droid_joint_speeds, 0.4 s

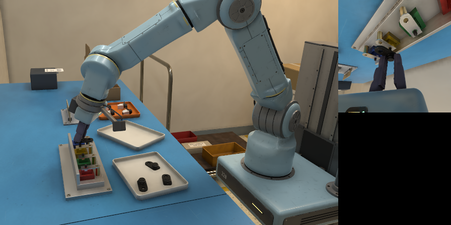R joints -23 34 -35 98 6 41 5, 632 -38 79, 30 -18 -94, 52 85 0, 15. Torso joints 489. Camera 701 733 419, -35 -87 -34, -93 35 5

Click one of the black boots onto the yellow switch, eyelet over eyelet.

[-0.01, 0.03, -0.01, 0.02, 0.03, -0.05, 0.05, 0.92, 0.000]
